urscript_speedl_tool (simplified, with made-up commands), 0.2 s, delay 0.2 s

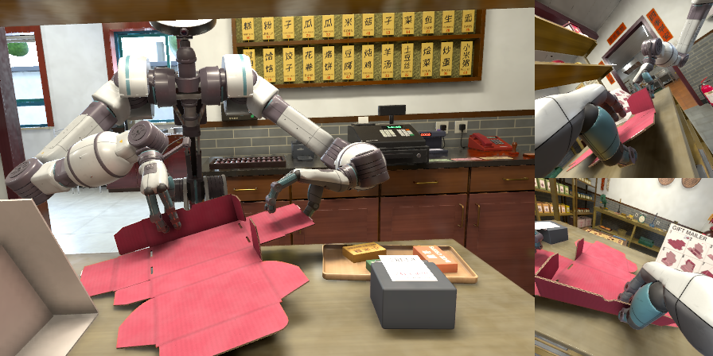R -250 290 931, 25 97 -7, 1 -7 -100, 0, tips 18 46 153, 34 60 154, 6 68 153. L 34 274 925, -60 77 -23, 72 64 28, 70, tips 21 -13 153, 30 -103 155, 6 -103 154. Base. Camera 386, -1 19 98, 100 4 0

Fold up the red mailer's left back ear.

right: speedl(in_tool([-0.013, -0.007, 0.089, -0.08, -0.52, -0.06]), a=5)
right: rq_move(255)
right: set_thumb([0.000, 0.000, 0.000])
right: set_index([0.000, 0.000, 0.000])
right: set_middle([0.000, 0.000, 0.000])
left: speedl(in_tool([0.001, -0.001, -0.001, 0.00, 0.00, 0.00]), a=5)
left: rq_move(104)
left: set_thumb([0.000, 0.000, 0.000])
left: set_index([0.000, 0.000, 0.000])
left: set_middle([0.000, 0.000, 0.000])
set_base([0.000, 0.000, 0.00])
